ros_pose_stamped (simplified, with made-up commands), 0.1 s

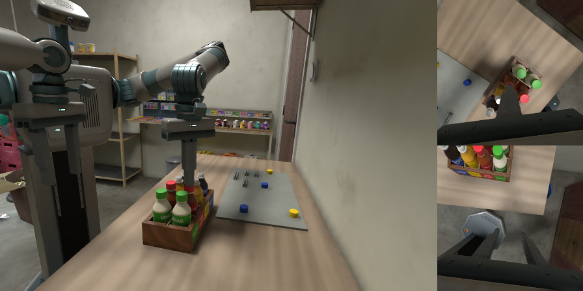R 407 -155 979, 1 0 -100, 40 -92 0, 60. L 609 64 950, 1 0 -100, -37 -93 0, 0. Base. Camera 978 -325 1180, -56 79 -24, 81 59 4
right_pose: {position: {x: 0.4070, y: -0.1550, z: 0.9793}, orientation: {x: 0.979, y: 0.204, z: 0.003, w: 0.000}}
right_gripper: {position: 0.0598}
left_pose: {position: {x: 0.6092, y: 0.0636, z: 0.9497}, orientation: {x: -0.982, y: 0.187, z: -0.006, w: 0.001}}
left_gripper: {position: 0.0000}
base: {forward: 0.0000, left: 0.0000, turn_left: 0.000}

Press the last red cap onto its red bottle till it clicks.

right_pose: {position: {x: 0.4097, y: -0.1551, z: 0.9788}, orientation: {x: 0.979, y: 0.204, z: 0.001, w: 0.000}}
left_pose: {position: {x: 0.6088, y: 0.0637, z: 0.9230}, orientation: {x: -0.982, y: 0.188, z: 0.001, w: 0.000}}
base: {forward: 0.0000, left: -0.0002, turn_left: -0.001}
